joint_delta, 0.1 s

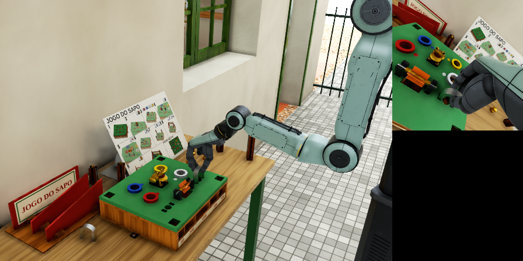R joints -19 -5 106 -1 -62 1, 527 170 148, 3 1 -100, 95 31 4, 12, tips 20 41 148, 31 72 150, 9 72 150, -14 52 67. Torso joints 834. Base. Camera -362 990 857, 68 -61 -42, -65 -76 4

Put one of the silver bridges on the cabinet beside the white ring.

R500500492500508500488t502524492i498488496m499488495r500500500 B500500500
